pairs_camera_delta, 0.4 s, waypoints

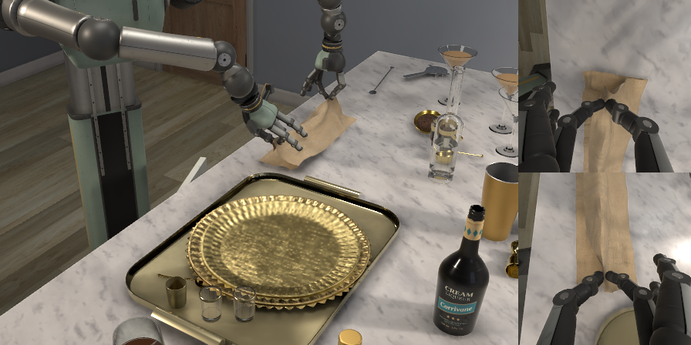R 45 -89 1711, 41 58 70, 85 2 -52, 0, tips 0 -9 146, 23 77 145, 0 9 148, -23 77 145. L 219 -246 1976, -1 87 50, 88 24 -41, 0, tips 0 10 145, 23 -77 145, 0 -7 146, -23 -78 145. Camera 861, 0 -86 -50

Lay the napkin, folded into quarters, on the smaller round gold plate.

R: position x=-19 y=+27 z=+30 rotation rx=+2.8 ry=-3.0 rz=+4.3 thumb thumb_x=+0 thumb_y=+13 thumb_z=-6 index index_x=+0 index_y=+0 index_z=+0 middle middle_x=+0 middle_y=-19 middle_z=-9 ring ring_x=+0 ring_y=-1 ring_z=+0 | L: position x=-27 y=+27 z=+32 rotation rx=+0.4 ry=-0.9 rz=-0.8 grip=+1 thumb thumb_x=+0 thumb_y=-22 thumb_z=-12 index index_x=+0 index_y=-1 index_z=+0 middle middle_x=+0 middle_y=+31 middle_z=-20 ring ring_x=+0 ring_y=-1 ring_z=+0
